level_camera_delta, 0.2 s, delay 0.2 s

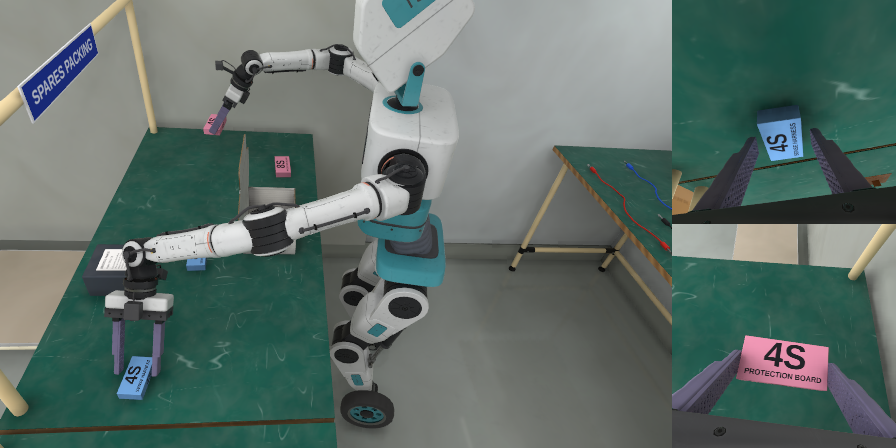R -349 757 1394, -50 87 2, 3 0 100, 109. L -352 895 511, 0 82 -57, 100 0 -1, 69. Base. Camera 927, 6 65 76, 100 -10 0

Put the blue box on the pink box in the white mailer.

R500500500500500500498 L500511497500500500494 B500500500
